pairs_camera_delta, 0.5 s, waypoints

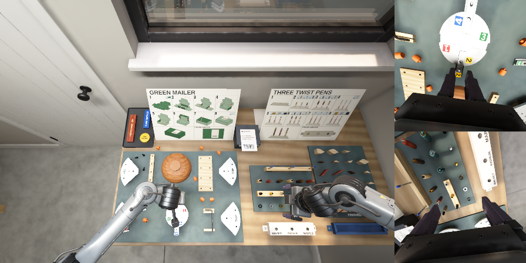R 359 280 731, 0 36 93, -17 92 -36, 94. L -95 303 824, 0 36 93, -100 -1 1, 24. Base. Head 0 69. Camera 1813, 0 -36 -93

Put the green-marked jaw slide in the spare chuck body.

R: position x=+0 y=+0 z=+0 | L: position x=-105 y=+25 z=-9 rotation rx=+0.0 ry=+10.9 rz=+28.2 grip=+2 | base forward=+0 left=+0 turn_left=+0.0
